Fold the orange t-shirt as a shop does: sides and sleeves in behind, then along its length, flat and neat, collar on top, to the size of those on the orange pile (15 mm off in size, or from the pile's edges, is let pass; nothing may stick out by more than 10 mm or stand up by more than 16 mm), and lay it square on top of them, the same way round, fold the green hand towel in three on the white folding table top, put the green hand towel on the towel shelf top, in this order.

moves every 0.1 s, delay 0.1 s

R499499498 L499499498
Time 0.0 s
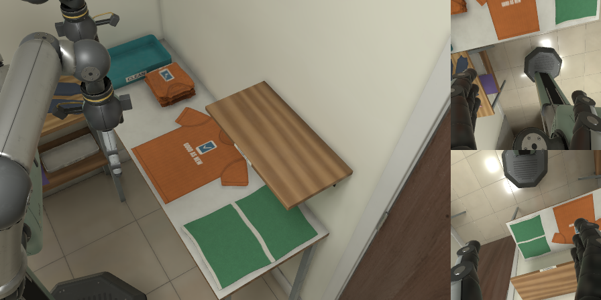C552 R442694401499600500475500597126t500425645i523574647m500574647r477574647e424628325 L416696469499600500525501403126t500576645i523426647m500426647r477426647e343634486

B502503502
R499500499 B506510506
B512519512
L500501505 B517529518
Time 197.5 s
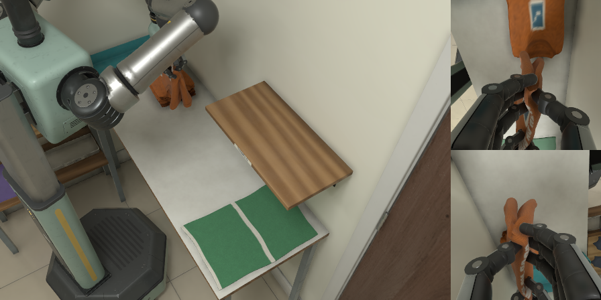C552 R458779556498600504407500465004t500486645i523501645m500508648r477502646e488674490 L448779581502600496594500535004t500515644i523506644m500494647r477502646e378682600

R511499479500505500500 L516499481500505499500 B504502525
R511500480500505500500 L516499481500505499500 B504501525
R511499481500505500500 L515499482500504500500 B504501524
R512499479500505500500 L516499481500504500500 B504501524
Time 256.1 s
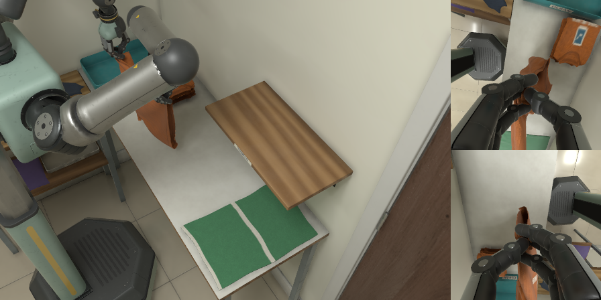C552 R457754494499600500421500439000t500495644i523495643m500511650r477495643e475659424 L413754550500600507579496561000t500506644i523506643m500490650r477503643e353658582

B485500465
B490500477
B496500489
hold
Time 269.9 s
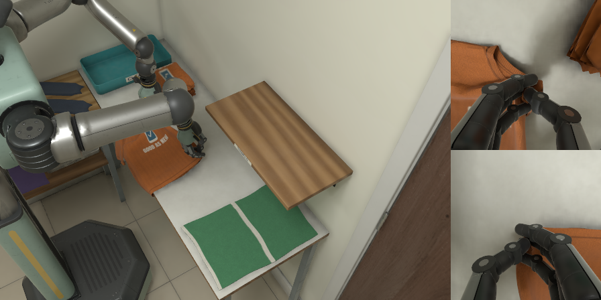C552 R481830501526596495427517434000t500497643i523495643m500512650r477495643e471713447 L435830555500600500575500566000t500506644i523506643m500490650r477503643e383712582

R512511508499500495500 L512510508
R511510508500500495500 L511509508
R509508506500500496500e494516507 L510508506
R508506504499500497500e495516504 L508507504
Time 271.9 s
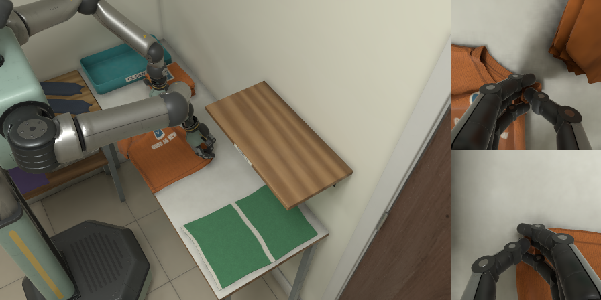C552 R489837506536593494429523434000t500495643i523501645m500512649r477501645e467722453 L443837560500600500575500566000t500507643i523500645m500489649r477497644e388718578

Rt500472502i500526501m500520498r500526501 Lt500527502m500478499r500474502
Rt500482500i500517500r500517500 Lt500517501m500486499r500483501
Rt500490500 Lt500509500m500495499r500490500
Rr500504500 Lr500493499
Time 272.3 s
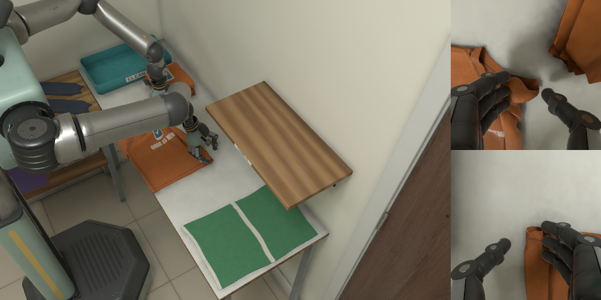C552 R489837506536593494429523434046t500468645i523531647m500532647r477530647e467722453 L443837560500600500575500566047t500533645i523469647m500468647r477469647e388718578

Rm500501500
L499499499
hold
hold
Lr500500501
Lr500501501
Lr500502501
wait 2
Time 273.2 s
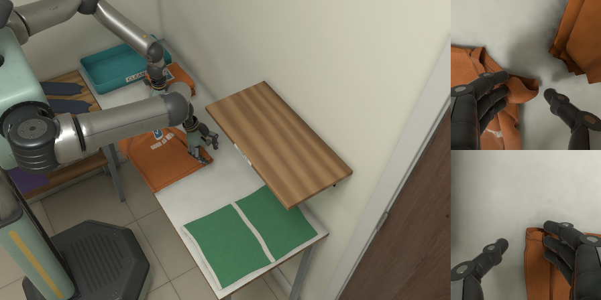C552 R489837506536593494429523434049t500466645i523533647m500533646r477533647e467722453 L443837560500600500575500566050t500535645i523468647m500467647r477466647e388718578

Lr500501500
hold
Lr500501500
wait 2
R498491499500501501500 L499491499500501500500
R496482499501501502500 L499483499500502500500
R494477499502502503500 L498478498500502500500
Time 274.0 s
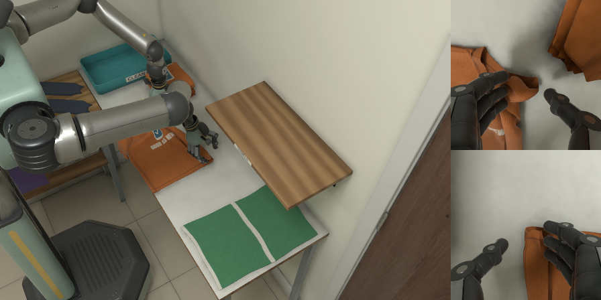C552 R489835506535594494428522434049t500466645i523533647m500533646r477533647e467721453 L443835560500600500576500565050t500535645i523468647m500467647r477467647e387717578

R492478497502502503500 L497477497500502500500
R491479496501503504500 L496479497500503500500
R488481496501503506500 L496480496500503500500
R485481494501503507500 L493481495500503501500
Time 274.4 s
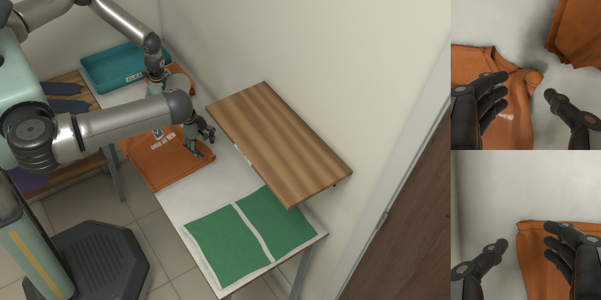C552 R486826505529595495424520438049t500466645i523533647m500533646r477533647e470715449 L442826559501600500578499562050t500535645i523468647m500467647r477467647e385711581

R482482492502503507500 L491481494500503501500
R479482490502503507500 L488482492500503500500
R476483488501503507500 L486483491500503500500e493486505
R473485487501503507500 L483485490500503500500
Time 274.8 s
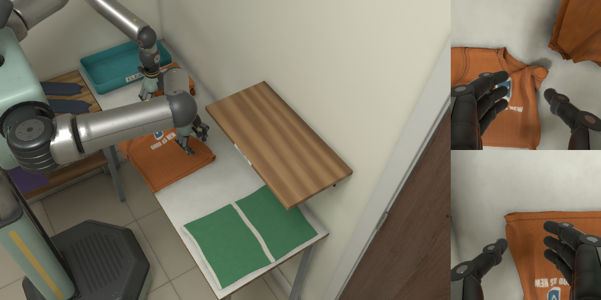C552 R479820503520598496421514441049t500466645i523533647m500533646r477533647e473711442 L438819557500600500581500559050t500535645i523468647m500467647r477467647e382706583

R472487486502503507500 L482487489500503500500
R471489485502503507500 L481489489500503500500
R471491485501503507500 L481491488500503500500
R470494484501502506500 L480494488500502501500
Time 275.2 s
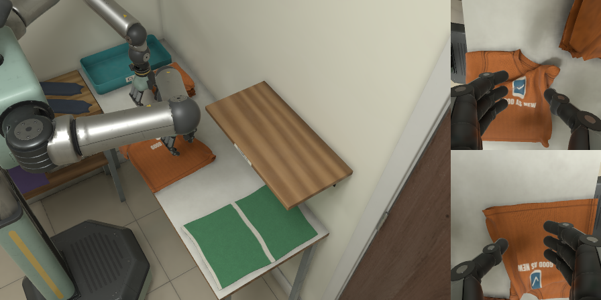C552 R465813496509600499417507445049t500466645i523533647m500533646r477533647e476708435 L430813552501600500584499555050t500535645i523468647m500467647r477467647e378701586

R471496485501502505500 L481495489500502501500
R474497486501502505500e503500492 L483496489500502500500
R478498488500502504500 L486498491500502500500
R487499493500501503500 L491499495
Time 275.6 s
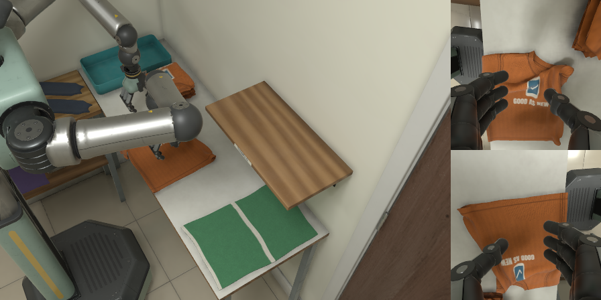C552 R454812491502600500415502448049t500466645i523533647m500533646r477533647e477709429 L423812548500600500585500552050t500535645i523468647m500467647r477467647e374700588

L496499498
R500500499
hold
R499500499t500502500i500498500m500498500r500498500 L499501499t500498500i500502500m500502500r500502500
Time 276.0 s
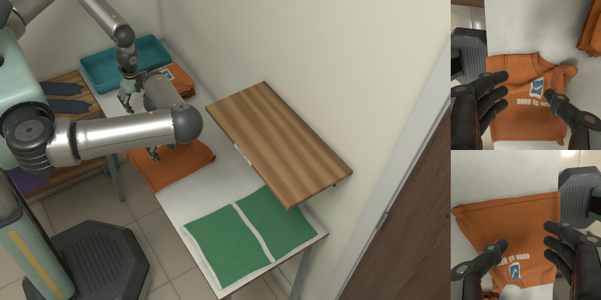C552 R451812489500600500414500449049t500466645i523533647m500533646r477533647e477709428 L421812547500600500586500551050t500535645i523468647m500467647r477467647e373700588

R499505497i500499500m500499500r500499500 L499506500500501500500m500501500e504501498
R499512496500499500500t500507498i500496499m500497499r500496499 L499512501500503500500t500492498i500504499m500504499r500504499
R499518495t500501500i500499500m500499500r500499500 L500518502500505500500t500499500i500501500m500501500r500501500
R498522495500498500500t500505499i500497500m500497500r500497500 L500523503500506500500t500494499i500503499m500503500r500503499
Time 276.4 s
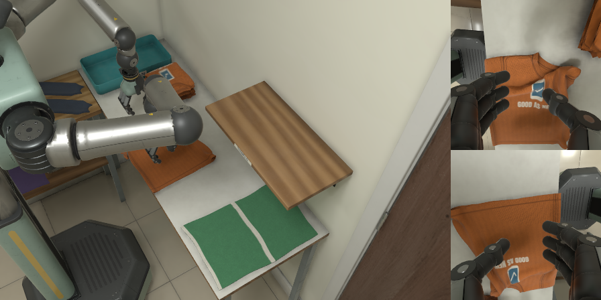C552 R451815488500600500415500448044t500469644i523530646m500531646r477531646e477711428 L420816548500600500587500549044t500531645i523470647m500469646r477470646e374701588

R498526494t500499500i500500501m500499500r500499500 L499526502500507499500t500501500i500499500m500500501r500500501e501523501
R498528494500498500500e499511501 L499527502500507499500t500501500r500500501e500527500
R499529495e498518501 L498528502500506500500i500499500r500499500e502524497
R499529496501499499500r500501500e497521500 L499528501501506500500
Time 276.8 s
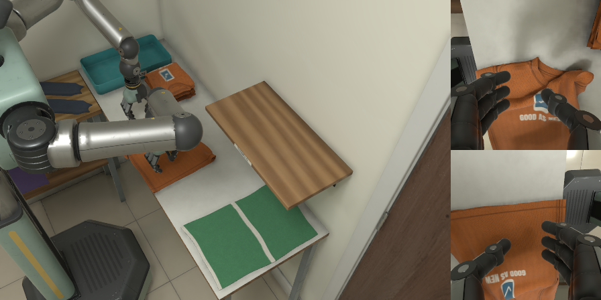C552 R450827486500600499416499446042t500470644i523530647m500529646r477529646e477717428 L420827549500600499592500540043t500531645i523470646m500470647r477470647e375710588

R499528496501499500500 L499526501
R500524498 L500522500
R499519499 L499517500
R499514499 L499512500e499512499
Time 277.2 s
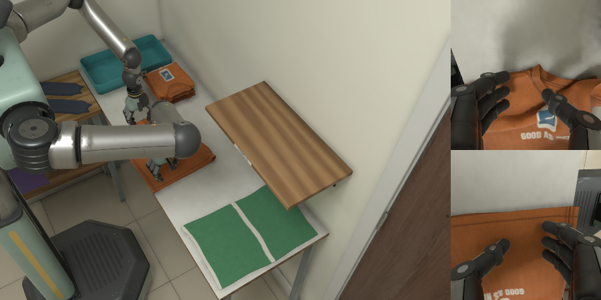C552 R450838485499600500417500445043t500469644i523530647m500529646r477530646e475725429 L420837549499600500593501536044t500531645i523470646m500470647r477470647e377717586

R500507499 L499506500e496510501
Le499504500
R500499499 L499499499
hold
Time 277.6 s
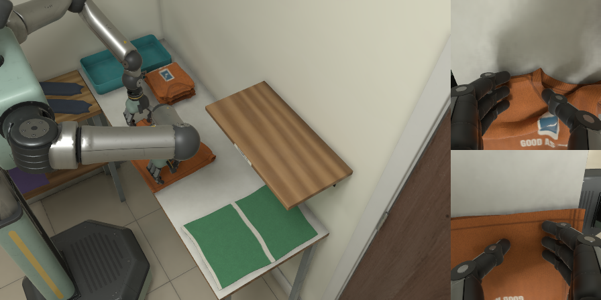C552 R450842485500600500417500445043t500469644i523530647m500529646r477530646e475727429 L420841550500600500593500536044t500531645i523470646m500470647r477470647e376721586

R499500499
L500500499
R499501500 L500501500
R500502499 L499502500
R500502499 L499502499
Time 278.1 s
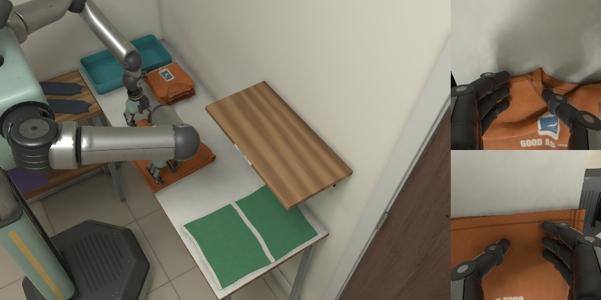C552 R450842485500600500417500445043t500469644i523530647m500529646r477530646e475728429 L421841549500600500593500536044t500531645i523470646m500470647r477470646e377721585

R499502499 L499502499
R499502500 L499502499
hold
Ri500500499
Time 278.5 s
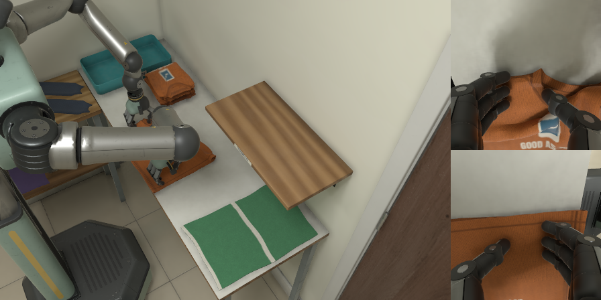C552 R450843485500600500417500445043t500469644i523530647m500529646r477530646e475728429 L420842549500600500593500536044t500531645i523470646m500470647r477470646e377721585

Lm500500499
Rt500499501
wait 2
R499500499m500501501 Lt500501501m500500501r500500501
R499501499i500500501 L499501500
hold
Rr500500501 L499502500
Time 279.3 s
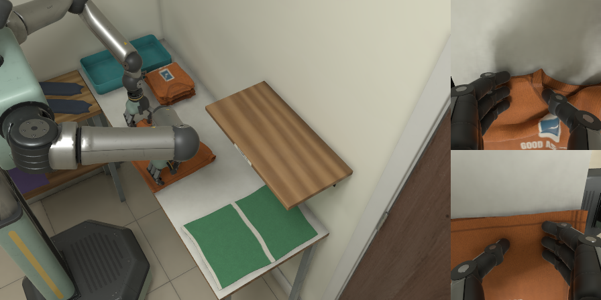C552 R450844485500600500417500445044t500468645i523530646m500529646r477530646e475728429 L420842549500600500593500536044t500532645i523470646m500470646r477470647e377722585

R500502499
Rm500502501
Lr500499500
hold
Rt500500499 Lt500501500
R499502499500500499500m500502500
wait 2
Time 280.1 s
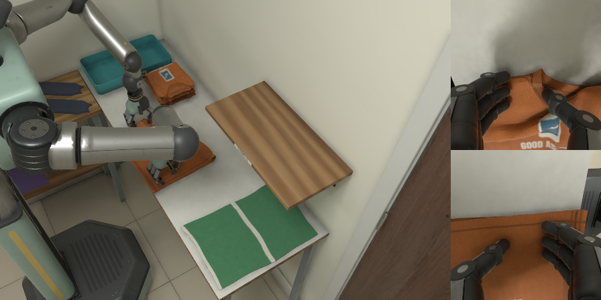C552 R450843485500600500417500445043t500468644i523530647m500529647r477530647e475728429 L420842549500600500593500536044t500532645i523470646m500470647r477470646e377722585

hold
R501502500t500502501i500497500m500497500r500496500 L501501500t500497500i500503500m500503500r500503500
R504502502t500504501i500495500m500495500r500494500 L505501502t500495500i500505500m500505500r500505500
R506502504 L507502503t500495500
R506501504t500505500i500495500m500495500r500494500 L505502502t500495500i500504500m500505500r500505500
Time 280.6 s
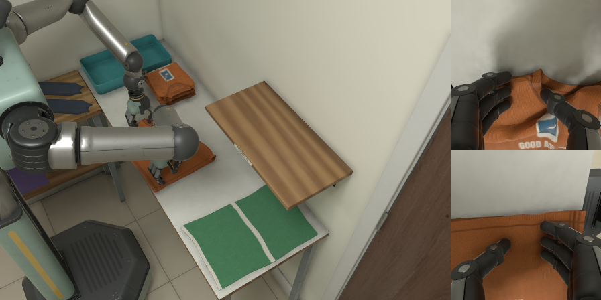C552 R451843486499600500417499445039t500471645i523527647m500527647r477527647e474728429 L422842550500600500593500536038t500528645i523473646m500473647r477473646e377722585

R505501502t500505500i500495500m500495500r500494500 L503501501t500495500i500504500m500505500r500505500
R503502501t500505500i500495500m500495500r500495500 L503501501t500495500i500504500m500505500
R503502501t500505500i500495500m500495500r500495500 L503502501t500495500i500504500m500505500r500504500
R503501501t500505500i500495500m500495500r500495500 L503501501t500495500i500504500m500504500r500504500
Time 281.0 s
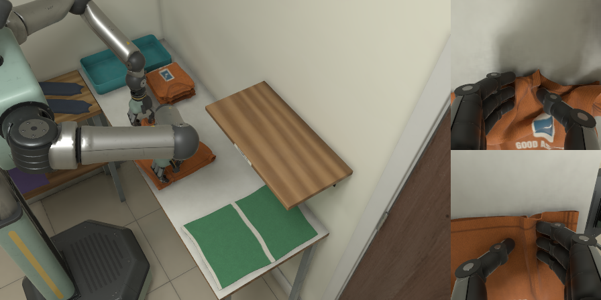C552 R452844487500600500417500445028t500476645i523522646m500521646r477521647e474728430 L423842550499600500593501536028t500523645i523478646m500478646r477477646e378722584

R503501501t500505500i500495500m500496500r500495500 L503501501t500495500i500504500m500504500r500504500
R503502501t500505500i500495500m500496500r500495500 L503502501t500495500i500504500m500504500r500504500
R503502501t500505500i500495500m500496500r500495500 L503502501t500495500i500504500m500504500r500504500
R503501501t500505500i500496500m500496500r500495500 L502501501t500495500i500504500
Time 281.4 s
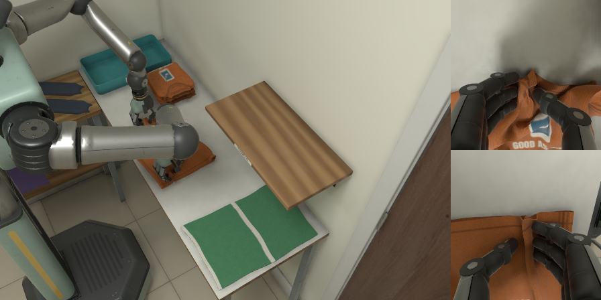C552 R454844488500600500417500445017t500482645i523516646m500516646r477516646e474728430 L425842551500600500593500536018t500517645i523483646m500482646r477481646e379722584

R502502501t500505500i500496500m500496500r500495500 L502501501t500495500i500504500m500504500r500504500
R501502500t500505500i500496500m500496500r500495500 Lt500495500i500504500
Rt500504500i500496500m500496500r500495500 L500502500t500496500i500504500m500503501r500503501
Rt500504500i500496500m500496500r500495500 Lt500496500i500504500m500503501r500503501
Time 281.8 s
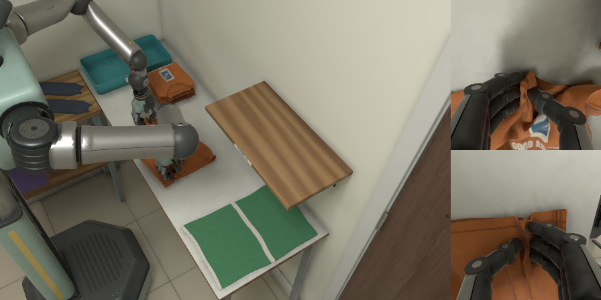C552 R454844488500600500417500445007t500487645i523511646m500512646r477510646e474728431 L426842551500600500593500536009t500512645i523487646m500486646r477485646e379722584

Rt500504500i500496500m500496500r500495500 Lt500496500i500504500m500504500r500504500
Rt500505500i500496500m500496500r500495500 Lt500495500i500505500m500505500r500504500
Rt500505500i500496500m500495500r500495500 L499501500t500495500i500505500r500504500
Rt500501500i500496500m500495500r500495500 L499501499t500499500i500505500m500505500r500504500
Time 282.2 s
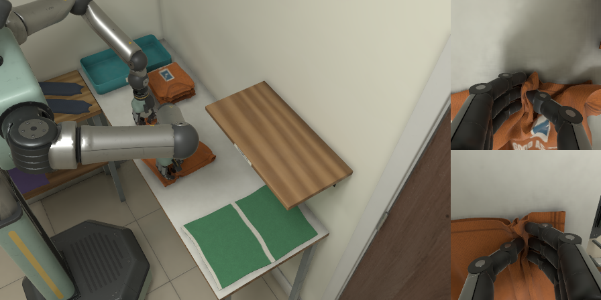C552 R454843488500600500417500445002t500490645i523507646m500509647r477506647e474728431 L426842551500600500593500536003t500509645i523492647m500488647r477489646e379722584

Rt500500499i500495500m500499499r500495499 L499502499i500505500m500500499r500505500
Rt500500499i500495500m500499499r500496499 Lt500500499i500506500r500505500
Rt500503499i500500499m500497499r500498499 Li500506499m500499500r500505500
Rt500507498i500499499m500495499r500497499 Lr500505500
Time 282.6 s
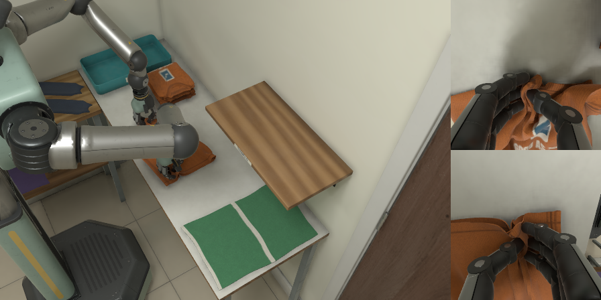C552 R454843488500600500417500445003t500489645i523503647m500509647r477502647e474728431 L425842551500600500593500536005t500510645i523496648m500488646r477493647e379722584

Rt500511496i500498498m500493498r500495498 Lr500505499
Rt500512494i500496498m500492497r500494497 L500502500r500506500
L500502500500500500500t500496498i500502499m500501499r500502499
Rt500511495 Lt500492497i500504498m500504499r500503498
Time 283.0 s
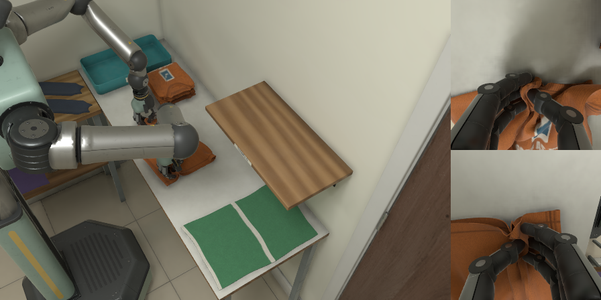C552 R454843488500600500417500445001t500491645i523501645m500509647r477499645e474728431 L425842551500600500593500536005t500511645i523499647m500488647r477497647e379722584

Lt500488495i500506497m500506498r500504497
Rr500498499
hold
hold
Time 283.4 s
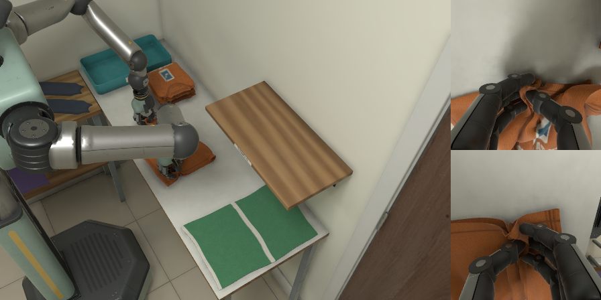C552 R454844488500600500417500445001t500491645i523501645m500509647r477499645e474728431 L426842551500600500593500536003t500509645i523502645m500488646r477497646e379722584

hold
hold
hold
R500497498 L499497500
R500491498 L499491500500499500500
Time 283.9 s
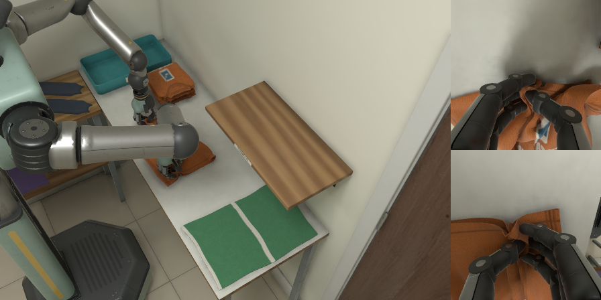C552 R454843488500600500417500445001t500491645i523501645m500509647r477499645e474728431 L426842551500600500593500536003t500508645i523503644m500488646r477497646e379722584

R501485499500501500500 L499485500
R501482499 L499482500500498500500
R501480499499501500500 L499480500500498500500
R502479500 L499480500500498500500
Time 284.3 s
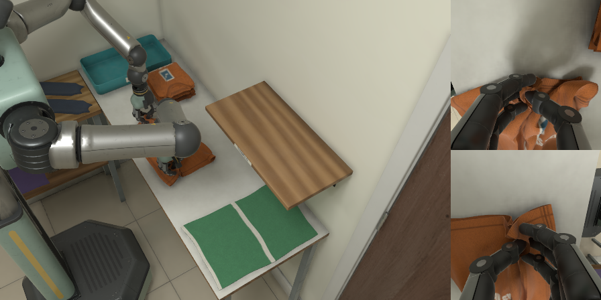C552 R455837488500600500416500446000t500492644i523500644m500510647r477499645e475725429 L425836552500600500593500538003t500507644i523504644m500487647r477497645e378719585

R502479500 L499480500500497500500
R503481500 L499481500500497500500
R503484500 L498484500500498500500
R502487500 L498488500500499500500
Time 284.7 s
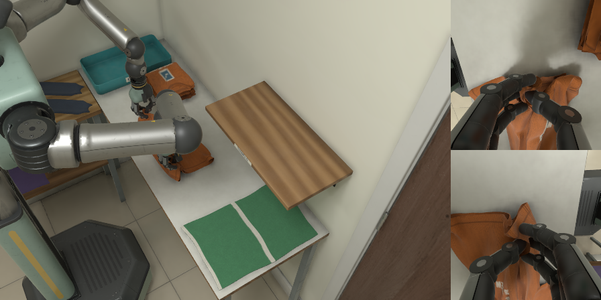C552 R457829489500600499416500446000t500492644i523500644m500510647r477498645e476720428 L425828552500600500591500541003t500507644i523504644m500487647r477498645e375714587

L499494499
R500498499
hold
L499499499
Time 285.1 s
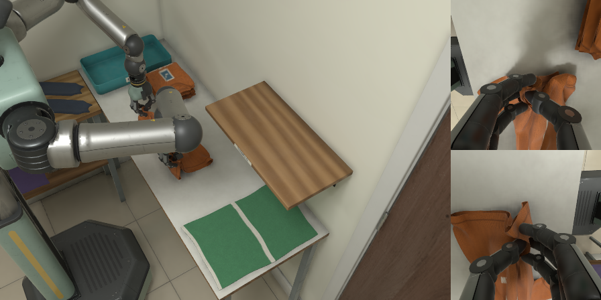C552 R457826489500600499416499446000t500492644i523500644m500510647r477498645e477718428 L425826552500600500591500542003t500507644i523504644m500487647r477498645e374713588

hold
hold
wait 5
R500495499 L499494500500499500500
R501489500500501500500 L499489500
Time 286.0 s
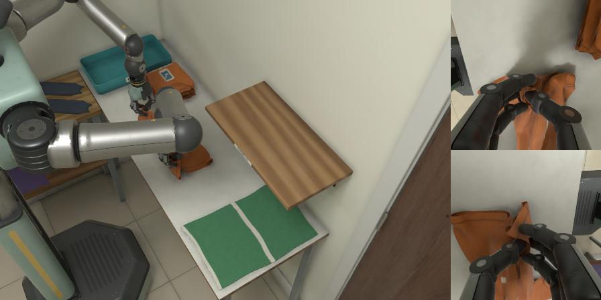C552 R457826489500600499416499446000t500492644i523500644m500510647r477498645e477718428 L425826552500600500591500542003t500507644i523504644m500487647r477498645e374712588

R502485500 L499485499500498500500
R502483499 L498483499
R501481498 L497481499500498500500e497488502
R501480499 L497480498500498500500e497487502
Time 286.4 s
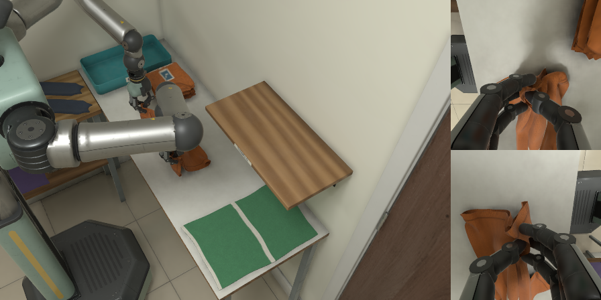C552 R458821489500600499415499447000t500492644i523500644m500510647r477498645e477715427 L424820552500600500590500544003t500507644i523504644m500487647r477498645e373709589

R501478499 L497478498500498500500e496487502
R500476498500501500500e501484497 L497476498500497500500
R499474497e500481496 L496475497
R498474496e499478499 L494475495500498500500
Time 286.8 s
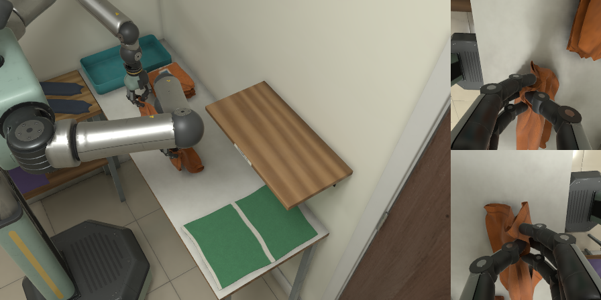C552 R459811489500600499415499447000t500492644i523500644m500510647r477498645e478709425 L423811552500600500588500547003t500507644i523504644m500487647r477498645e371703590

R497474496500501500500e499473498 L493474495500498500500
R496473496e498471498 L492473495500498501500
R496472496e497470498 L492472495500498500500
R495473495e497476496 L492474495500498500500
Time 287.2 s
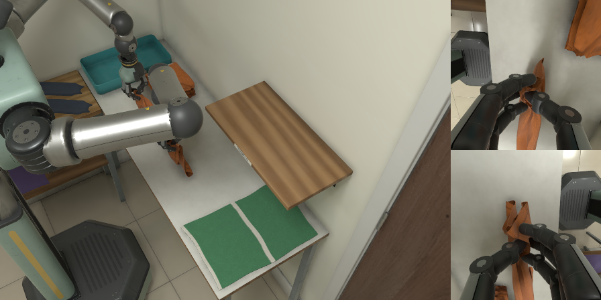C552 R458800487500600500414500448000t500492644i523500644m500510648r477498645e477697423 L421800550500600500587500550003t500507644i523504644m500487647r477498645e367697591

R495474496e497481495 L494474495e495481499
R496474496e496478496 L495474495e497476496
R496475495e494474497 L495474495e496479497
R495476495e494478496 L494476496e494485498
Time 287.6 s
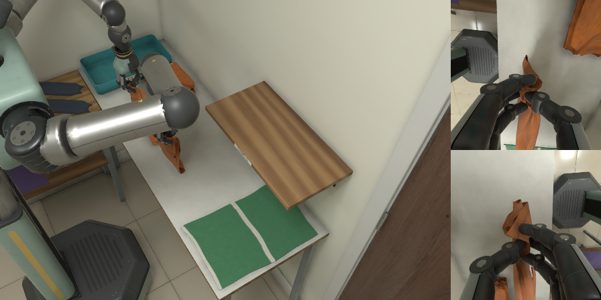C552 R456789486500600500414500448000t500492644i523500644m500510648r477498645e476687421 L418789549501600500586500551003t500507644i523504644m500487647r477498645e364689590

R495478496 L495478497e495483497
R495479496 L495479497e496479495
R496481496500501500500 L496480497e495482496
R496483496e495486496 L497482496
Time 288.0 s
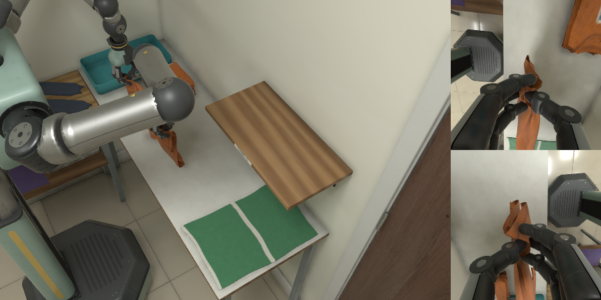C552 R454779484500600500414500448000t500492644i523500644m500510648r477498645e474678419 L416779548500600500586500551003t500507644i523504644m500487647r477498645e361680589

R496486497e493483499 L497485497
R496488498e494486499 L497488498
R497493498e497493500 L498493499
hold
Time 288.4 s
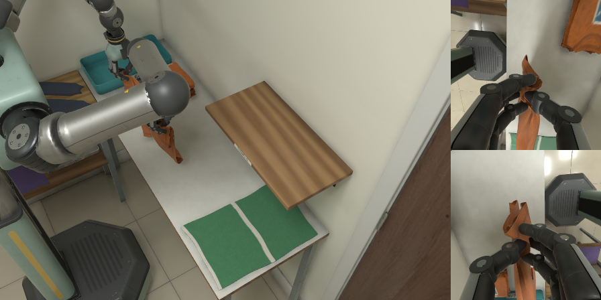C552 R453773483500600500414500449000t500492644i523500644m500510648r477498645e471672417 L415772547500600500586500551003t500507644i523504644m500487647r477498645e359676588

hold
hold
hold
hold
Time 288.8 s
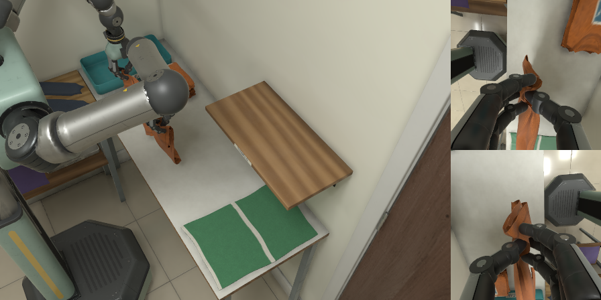C552 R453772483500600499414500449000t500492644i523500644m500510648r477498645e471671417 L415772547500600500586500551003t500507644i523504644m500487647r477498645e359676588

hold
hold
hold
hold
